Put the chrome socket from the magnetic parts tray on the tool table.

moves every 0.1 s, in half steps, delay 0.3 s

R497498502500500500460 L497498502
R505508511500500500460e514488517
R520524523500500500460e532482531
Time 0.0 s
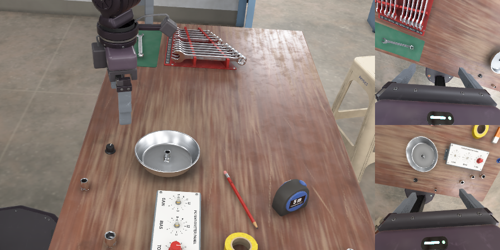C537 R479627436500600500525500403110e423542388 L481631547500600500525500403110e424553593

R532538534
R541548545499500498460
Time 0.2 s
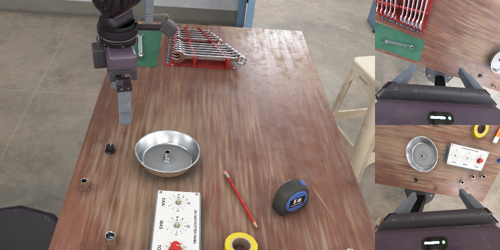C537 R479627436500600500525500403110e423542388 L481631547500600500525500403110e424553593

R544556550501500497460
R546558553502500499473e573516553
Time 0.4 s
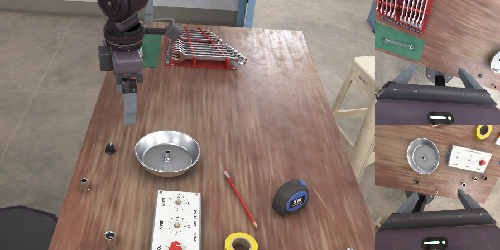C537 R482631439499600500525500403094e426540391 L481631547500600500525500403110e424553593

R544560550e574536545
R540562543e568544539
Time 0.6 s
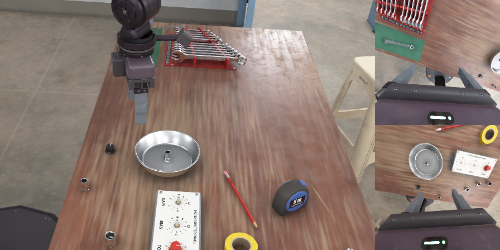C537 R487637444499600499525500403065e433539396 L482631547500600500525500403110e424553593

R531562533
R521560525
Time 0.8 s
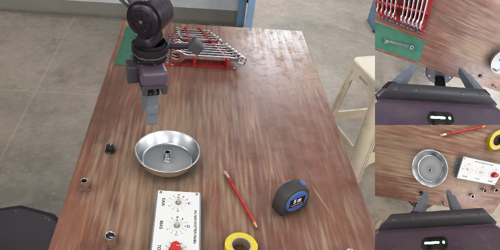C537 R492644450499600500525500403046e441541402 L482631547500600500525500403110e424553593

R514556517 L496500500
R509550511
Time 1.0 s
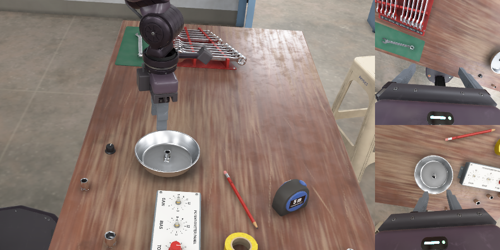C537 R497651454499600500525500403046e448546406 L482631547500600500525500403110e424553593

R504542507
R500534504
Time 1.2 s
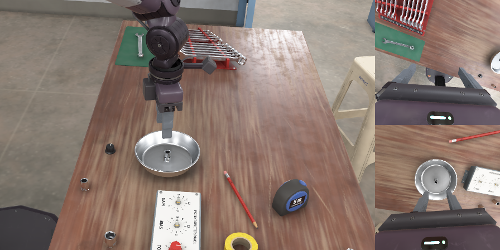C537 R499658457499600500525500403046e453549410 L482631547500600500525500403110e424553593

R498522501
hold
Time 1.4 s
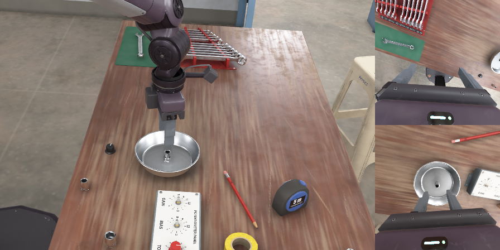C537 R500664458499600500525500403046e456552412 L481631547500600500525500403110e424553593

hold
hold
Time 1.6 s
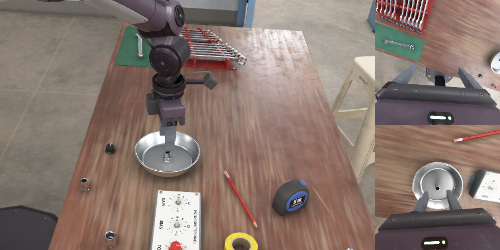C537 R500668458499600500525500403046e457554413 L481631547500600500525500403110e424553593

hold
hold
R497496502
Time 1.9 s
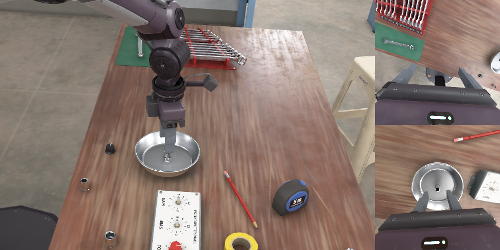C537 R500668458500600500525500403046e458554413 L481631547500600500525500403110e424553593

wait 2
R496500500
R497516499
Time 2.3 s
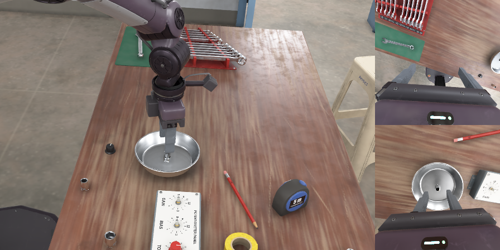C537 R500668458500600500525500403046e458554413 L481631547500600500525500403110e424553593

R500534500
R500540500
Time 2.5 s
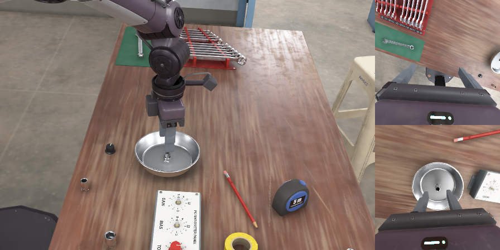C537 R500668458500600500525500403046e458554413 L481631547500600500525500403110e424553593

R498536501
R497528499
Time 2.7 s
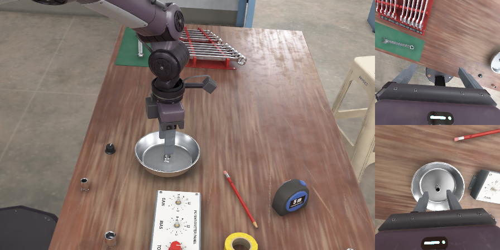C537 R500670458500600500525500403046e458555413 L481631547500600500525500403110e424553593

R497520499
R498510501
